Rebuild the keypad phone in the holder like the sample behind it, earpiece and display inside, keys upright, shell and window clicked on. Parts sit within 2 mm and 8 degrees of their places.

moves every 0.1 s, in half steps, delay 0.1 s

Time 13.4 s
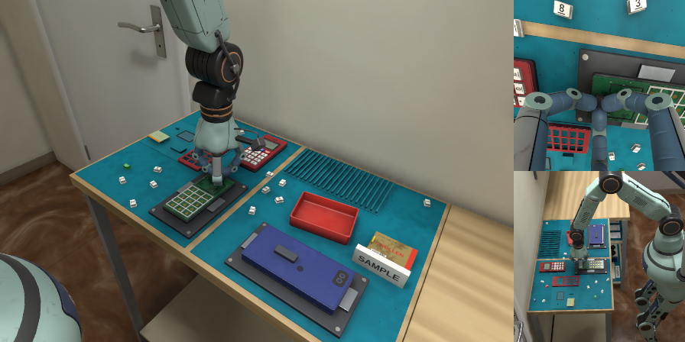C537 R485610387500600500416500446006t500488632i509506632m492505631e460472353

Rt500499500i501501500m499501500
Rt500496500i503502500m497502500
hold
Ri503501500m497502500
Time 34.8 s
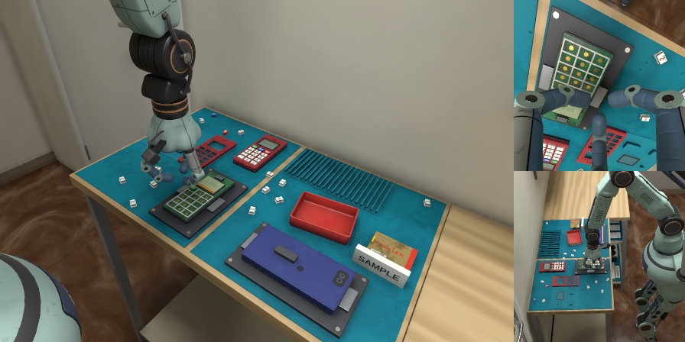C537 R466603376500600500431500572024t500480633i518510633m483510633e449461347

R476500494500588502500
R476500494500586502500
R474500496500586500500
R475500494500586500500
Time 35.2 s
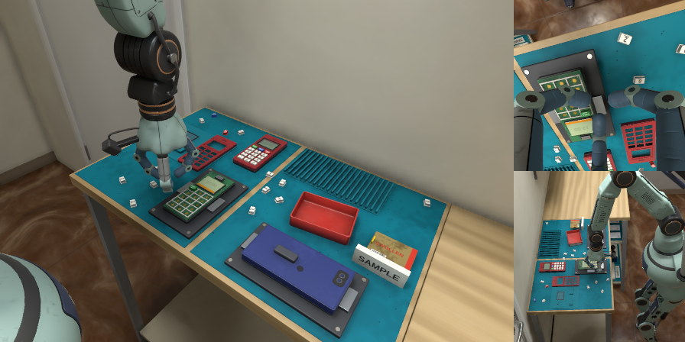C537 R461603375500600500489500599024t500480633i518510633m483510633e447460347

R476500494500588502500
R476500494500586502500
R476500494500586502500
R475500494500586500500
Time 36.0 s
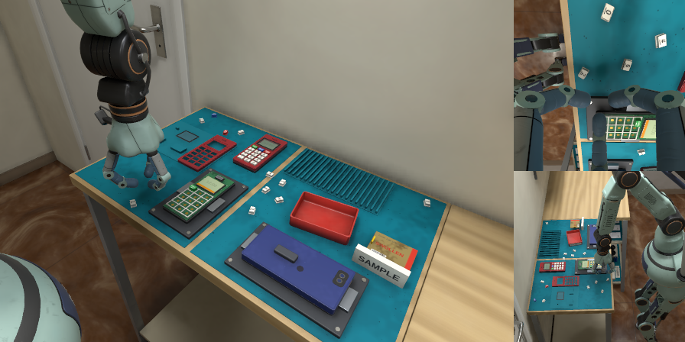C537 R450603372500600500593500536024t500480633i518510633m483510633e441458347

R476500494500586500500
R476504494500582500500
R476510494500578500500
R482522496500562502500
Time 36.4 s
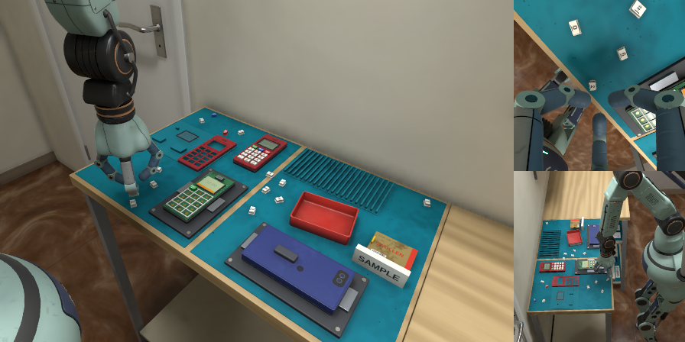C537 R445603371500600500596500472024t500480633i518510633m483510633e438457348

R488530497500542502500
R494530499500522500500
R498524500
R500514500
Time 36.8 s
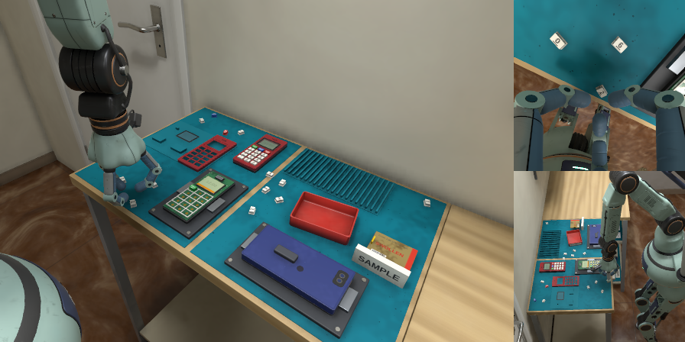C537 R442609370500600500581500442024t500480633i518510633m483510633e439461353

R500504498500500500500
hold
hold
R500508500
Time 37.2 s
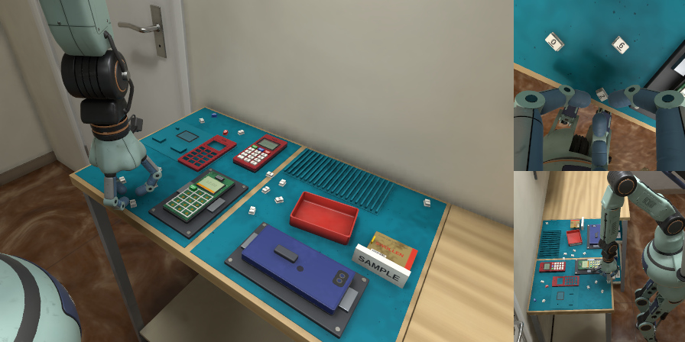C537 R442610370500600500581500441024t500480633i518510633m483510633e439463354

R500516500
R500518500
R500514498
R498512498500502500500
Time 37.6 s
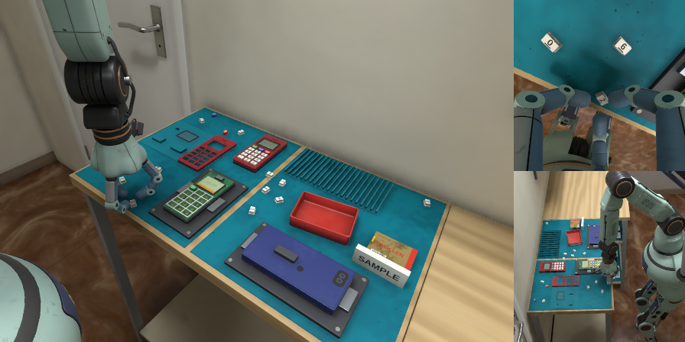C537 R442613370500600500581500442024t500480633i518510633m483510633e440465357

R498508500t500506500i495497500m504497500
R500504500502500500500
Rt500506500m504497500
Rt500505500i495497500m505498500
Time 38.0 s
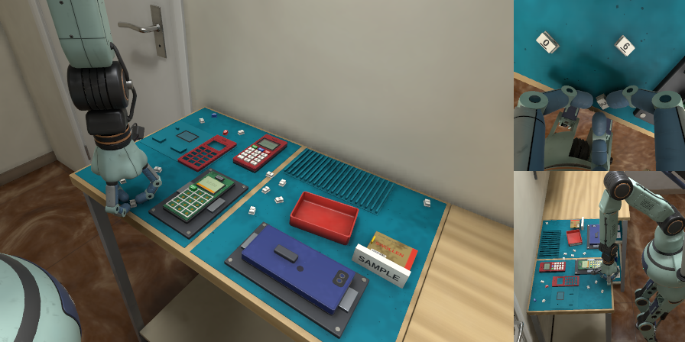C537 R442615370500600500581500441017t500484633i515508633m485508633e441467358

R500500500t500504500i495497500m505498500
Rt500505500i495497500m505498500
Rt500501499i498499499m501499499
Rt500503497i495497496m504497496
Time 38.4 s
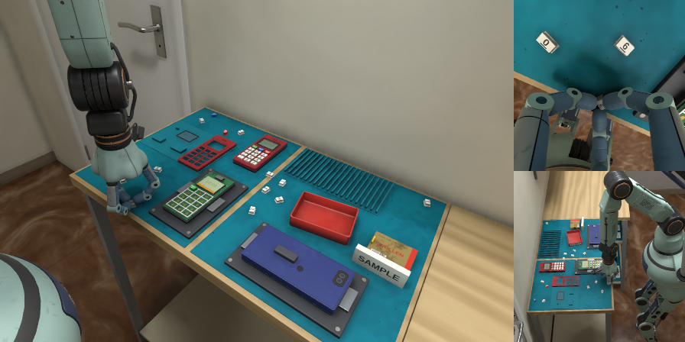C537 R442615370500600500581501441010t500488634i511506634m489507633e441467358

R500500500t500503496i494497494m505497495
R502492500i495497495
R504482500500500498500i495497496m506497496
R512468501500496498500t500504498i494497496m507497496
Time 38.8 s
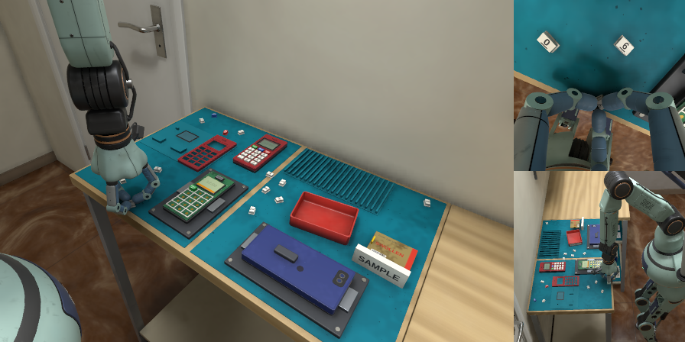C537 R442614370500600500581500441009t500488633i511506633m488506633e440466357

R524460502500488500500
R550458503498474502500t500505497i492496495m508496495
R576464503498462500500t500506496m509496494
R596476503500452500500i491495494m510495493
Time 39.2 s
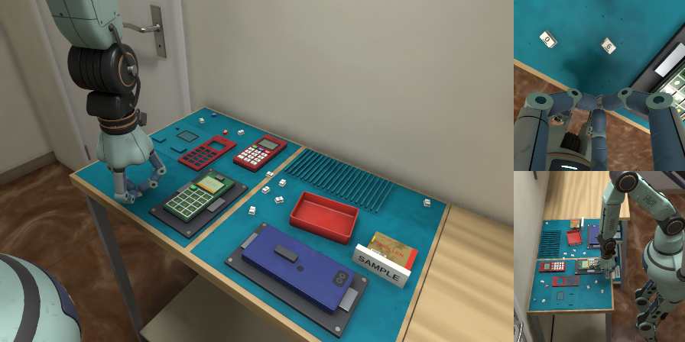C537 R448606370500600500586500449009t500488633i511506633m488506633e441460350

R604490504500448500500
R590504505500454498500
R566514502500466498500
R538518502500480498500
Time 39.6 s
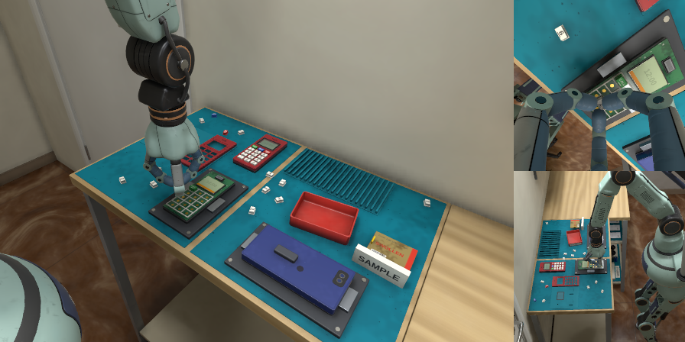C537 R468603371499600500598501482009t500488633i511506633m488506633e451460345

R516518502500492498500
R504510500500496498500
hold
hold
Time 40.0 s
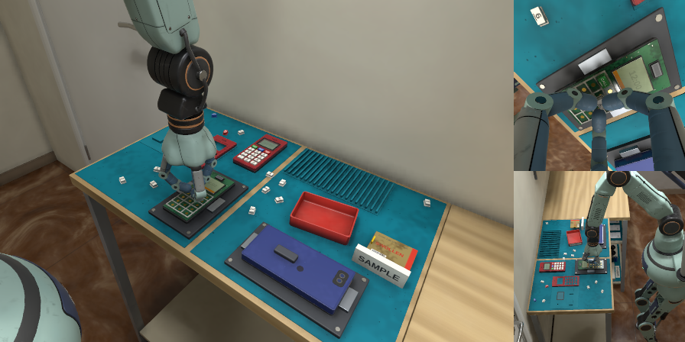C537 R474607371500600500600500492009t500488633i511506633m488506633e455463346

hold
R498504500500502500500
R498508502
R500510502500502500500
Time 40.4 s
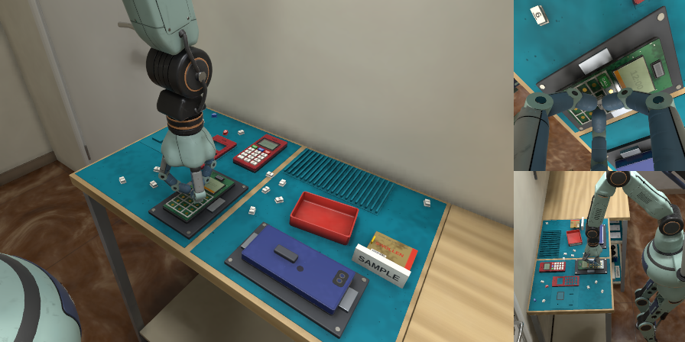C537 R473607371500600500600500491009t500488633i511506633m488506633e455463347

R500508500500502500500
R500506500
R498506500t500505497i493496495m508496494
Rt500502499i497499498m503499498
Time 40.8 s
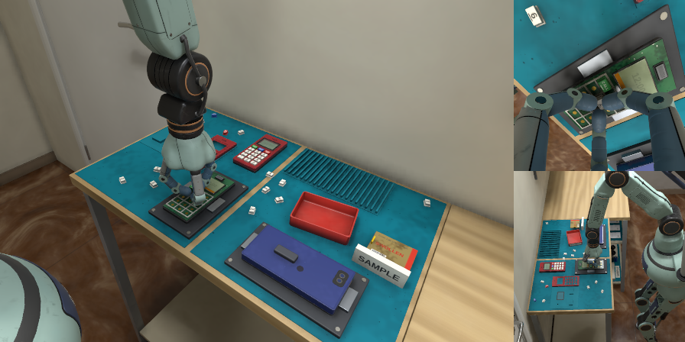C537 R473609371500600500599500490009t500488633i511506633m488506633e456465348

Rt500499500i501501500m499501500
Rt500496500i503502500m497502500
hold
Rm498501500
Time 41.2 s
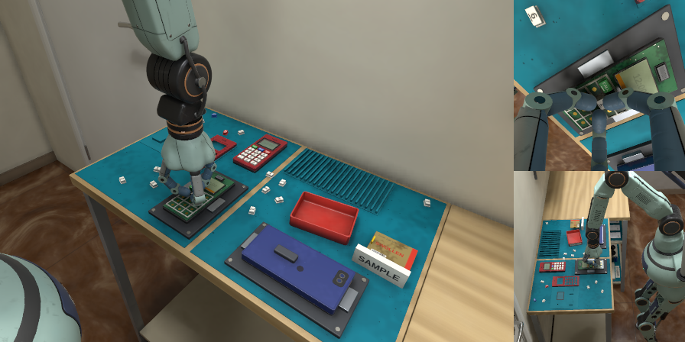C537 R473609371500600500599500490013t500486633i512507633m487507633e456465348

Rt500494500i505502500m496502500
R500494500t500495500i504502500
R500490500
Rm499501500
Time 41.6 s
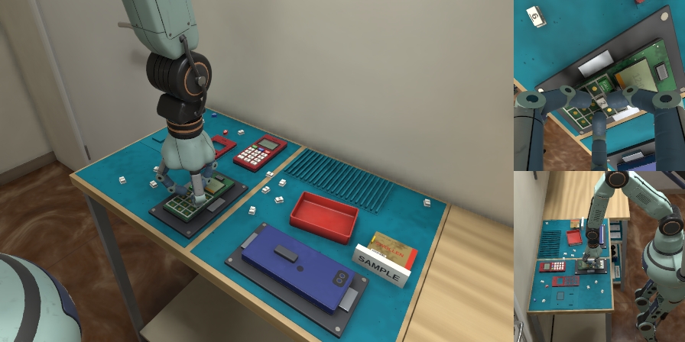C537 R473608371500600500599500490022t500481633i517509633m483509633e456465348

hold
R502500500
hold
R500498500
R500490500
R502482500500502500500
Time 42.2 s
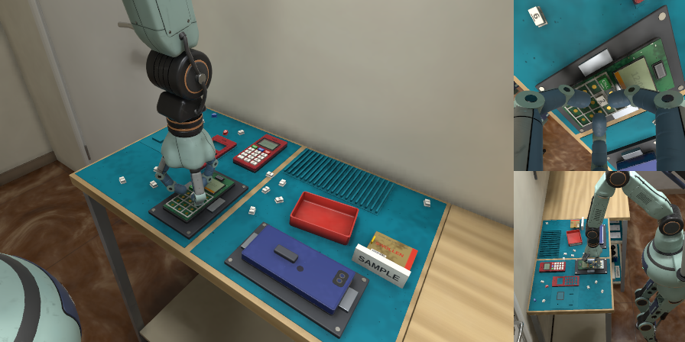C537 R473608371500600500599500490024t500480633i517510633m483510633e456464347

R508478499500510500500
R516478498500522500500
R536486497500542500500
R555496495500562502500
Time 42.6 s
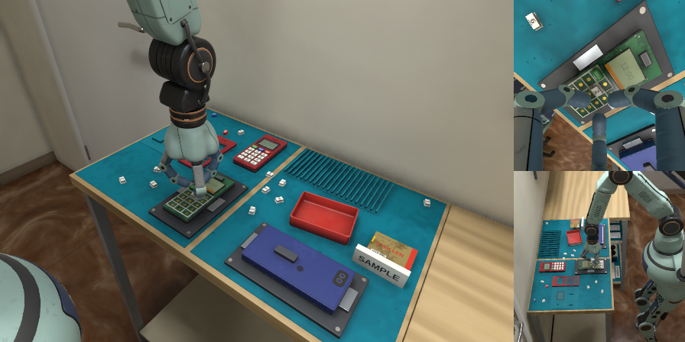C537 R476603371500600501597500477024t500480633i517510633m483510633e454461344

R569500493500578502500
R575500491500584500500
R573504493500584500500
R569510495500580500500
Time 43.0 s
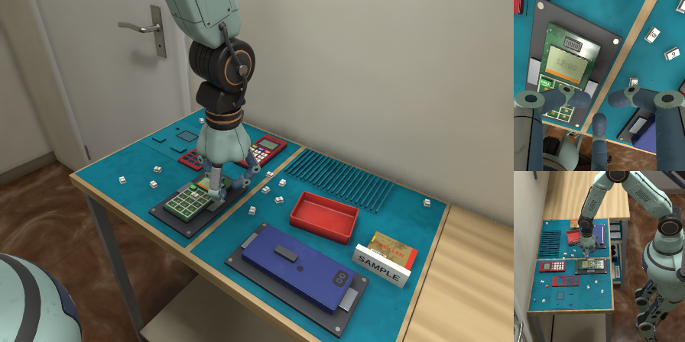C537 R491603369500600500568501427024t500480633i517510633m483510633e461463342

R555522495498562500500
R537532495498542498500
R518530498500522498500
R504524498
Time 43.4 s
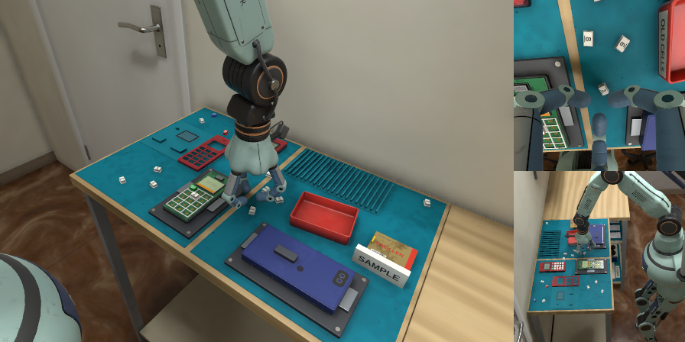C537 R502608368500600500533500405024t500480633i517510633m483510633e469469342

R500512500
R500504500500500500500
hold
hold
R500508500
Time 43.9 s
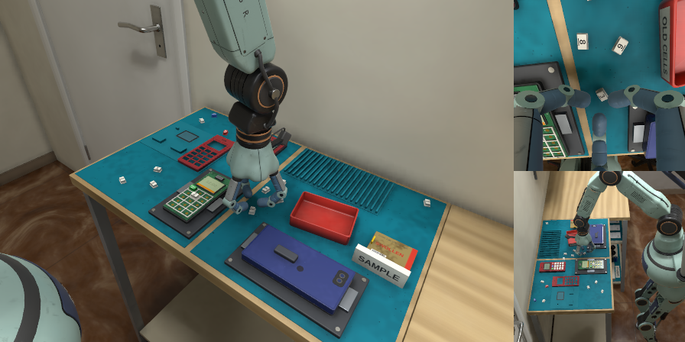C537 R502610368500600500531500405024t500480633i517510633m483510633e471471343

R500516500
R500518500
R500516500
R500512500
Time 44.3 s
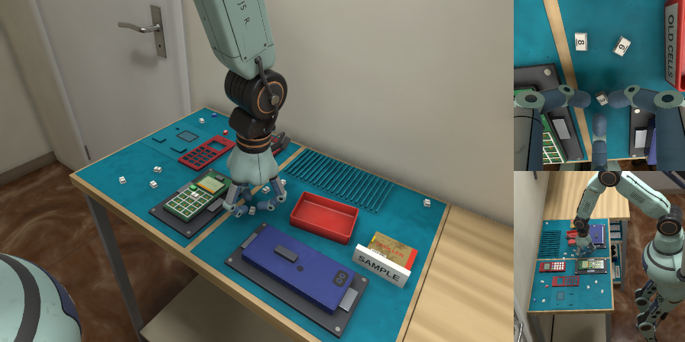C537 R502613368500600500531500405024t500480633i517510633m483510633e472473344

R500508500t500506500i495498500m505497500
hold
Ri495497500
Rt500504500i495497500m505497500
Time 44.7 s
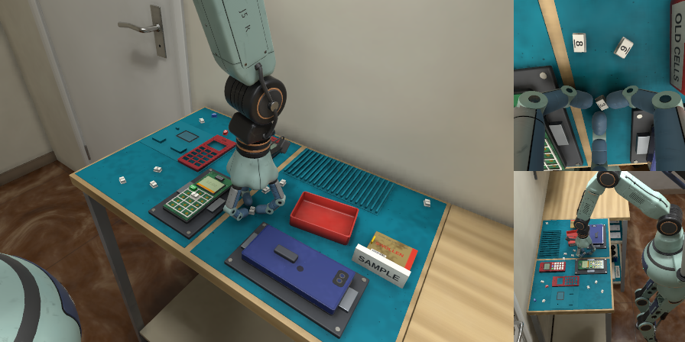C537 R502615368500600500531500405017t500484633i515509633m486508633e473475345

Rt500504500i495497500m505497500
Rt500504500i495497500m505497500
Rt500501499i497498498m502499498
Rt500502497i494497495m505498495
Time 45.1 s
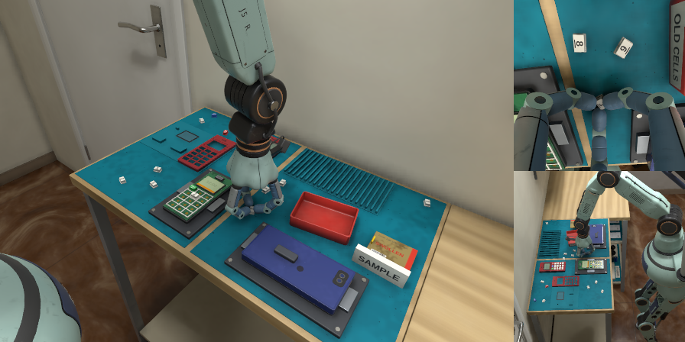C537 R502615368500600500531500405009t500488633i511507634m489506634e473474345

R498502500
R498494500
R500482500500498500500t500504498m505497497
R496468500500492500500i494497495m506497496
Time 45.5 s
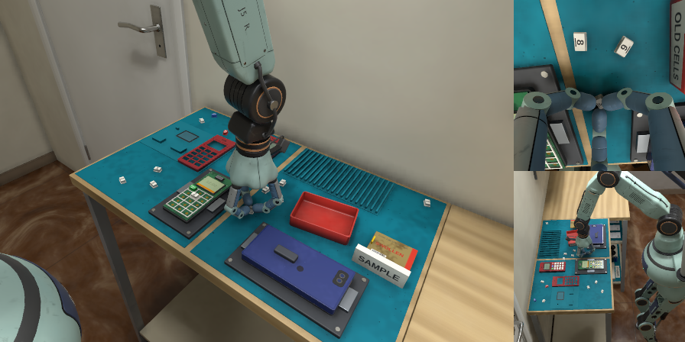C537 R502614368500600500531500405009t500487632i511506633m489506632e472474344

R488458501500484500500t500504497
R472458501500464500500
R456464502500442500500
R446476501500426500500
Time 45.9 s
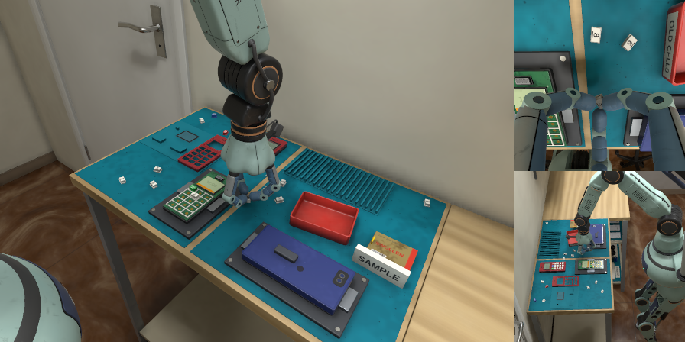C537 R499606368500600500545500411009t500487632i511506633m489506632e467468342

R440488500500418500500t500505497i493496495m507496495
R440496500498416500500t500506496i492495494m508495494
R440500502500416500500
R450508501500432500500
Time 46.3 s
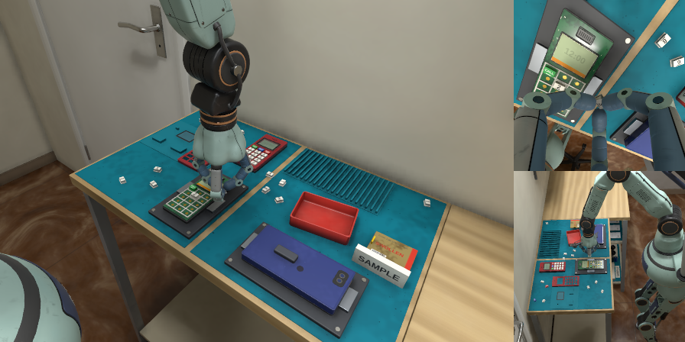C537 R486603368500600500588500452009t500487632i511506633m489506632e460462342

R464514501500450500500
R480518500500472502500
R492516499500488502500t500504497i494496496m506496496
R498510500
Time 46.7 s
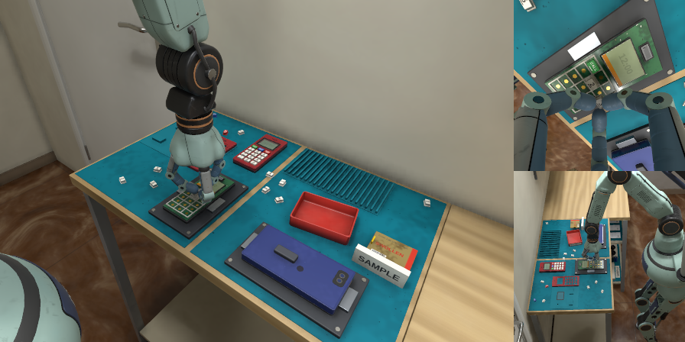C537 R478605369500600500599500489009t500487632i511506633m489506632e457463344

hold
hold
hold
R502504500
R502510500
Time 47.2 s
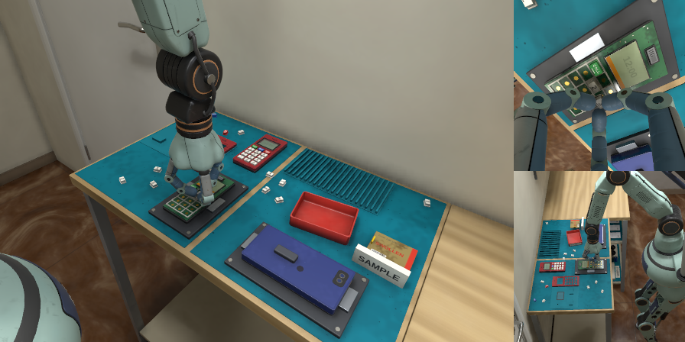C537 R477607369500600500600500491009t500487632i511506633m489506632e458463345

R500510498
R500508498
R500506498500502500500
R500504500t500504498i496497497m504497497
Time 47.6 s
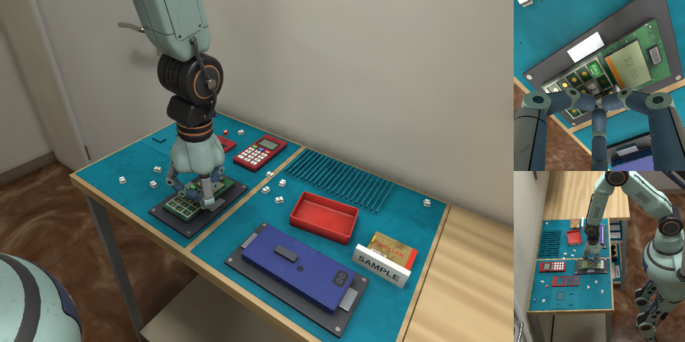C537 R478609368500600500600500491009t500487632i511506633m489506632e459465346

Rt500501499i498499499m501499499
Rt500499500i501501500m499501500
Rt500496500i503502500m497502500
hold
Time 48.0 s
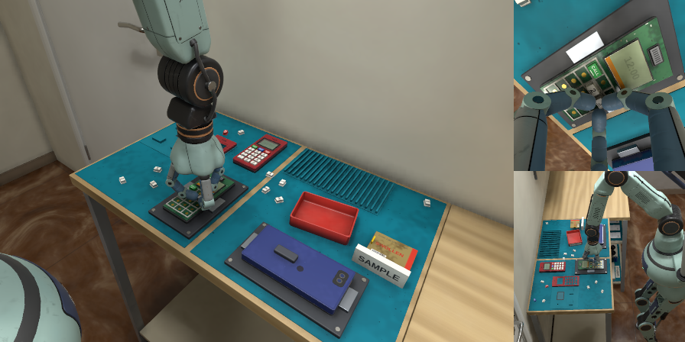C537 R478609368500600500599500490009t500486632i511506633m489506632e459465346

Rt500498500i504502500m497502500
hold
hold
Rt500497500i503502500m497502500
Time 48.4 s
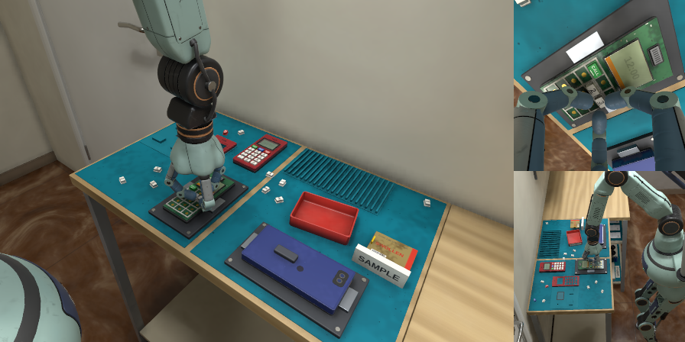C537 R478609368500600500600500490017t500483632i515508633m486508632e459465346

R502496500
R500492500
R500494500
hold
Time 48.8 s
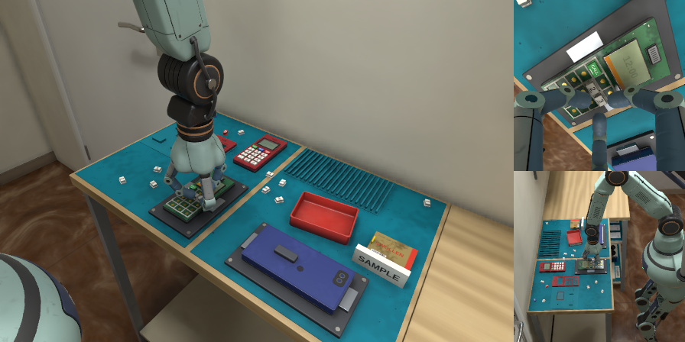C537 R478608368500600500599500490023t500481632i517510633m483510632e458464346

hold
R500490500
R498482502
R487478507500502500500
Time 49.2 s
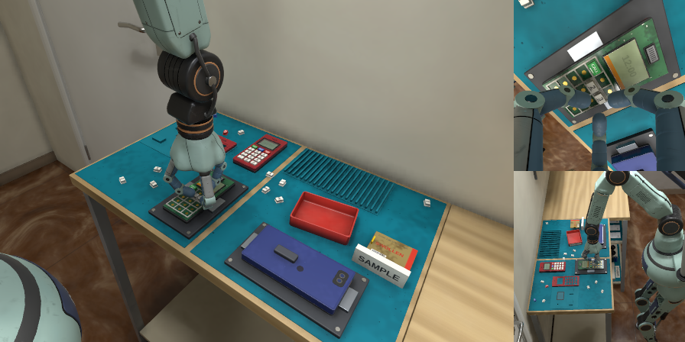C537 R478607369500600500599500490023t500480632i517510633m483510632e458464345

R475478514500506500500
R447484531500512500500
R421496547500516500500
R406504553500518500500
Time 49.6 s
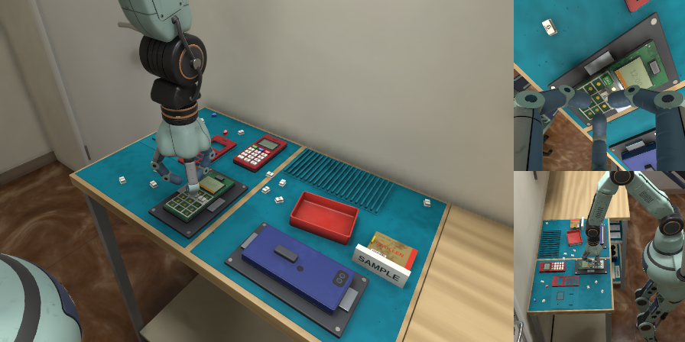C537 R469603373500600500599500484023t500480632i517510633m483510632e452460345

R404510555500520500500
R421520545500516502500
R447530529500512502500
R472530515
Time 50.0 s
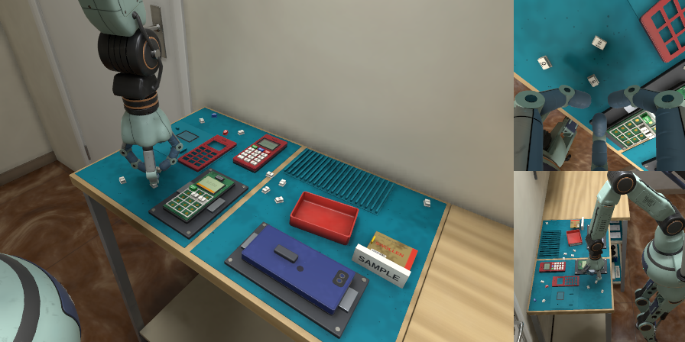C537 R451606384501600499596499471023t500480632i517510633m483510632e442462353

R489524505
R498514500
hold
hold
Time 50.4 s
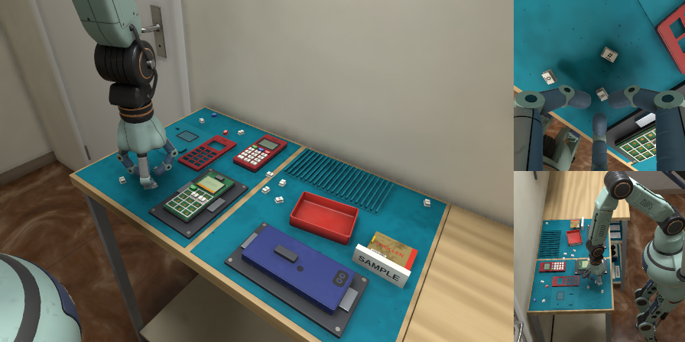C537 R449610385500600499595500470023t500480632i517510633m483510632e441466357

hold
R502508500
R502516500
R502518500500498500500
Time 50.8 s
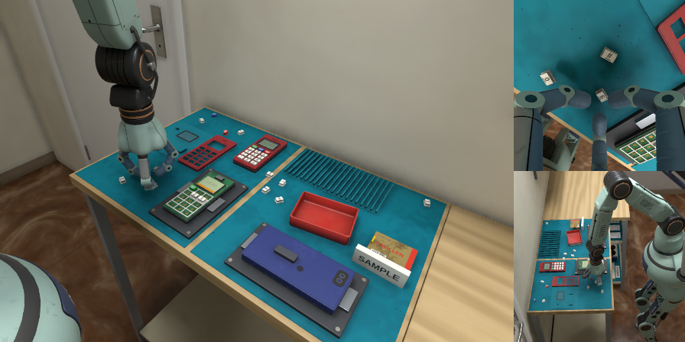C537 R449612385500600500595500470023t500480632i517510633m483510632e441467358

R500516500
R500512500
R500508500
R500504500
